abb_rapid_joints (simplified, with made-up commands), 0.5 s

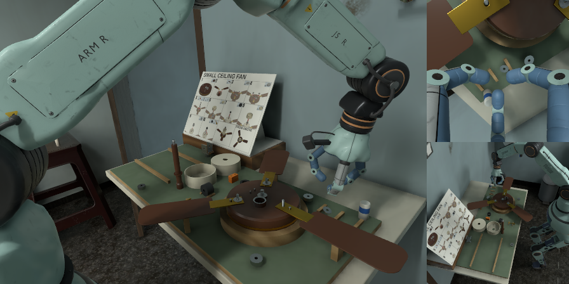R joints 33 41 79 21 60 -63, 484 -257 876, 3 25 -97, 95 29 11, 26, tips 0 -21 133, 19 10 133, -18 10 133. Torso joints 239. Base. Camera -77 -395 1198, 72 60 -35, 62 -78 -8
MoveAbsJ [32.9,40.5,79.4,21.3,60.4,-62.7], v10, fine, tool0;
g_MoveTo 25.7;
Set_thumb [0.0,-20.6,132.7];
Set_index [18.5,10.3,133.0];
Set_middle [-17.9,10.4,132.9];
Set_torso [238.8];
Set_base [0.0,0.0,0.0];

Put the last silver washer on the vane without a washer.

MoveAbsJ [32.9,53.4,66.4,27.9,63.8,-65.7], v150, fine, tool0;
g_MoveTo 26.1;
Set_thumb [0.0,-21.3,132.7];
Set_index [18.9,10.3,133.0];
Set_middle [-18.2,10.0,132.9];
Set_base [0.1,0.2,0.0];
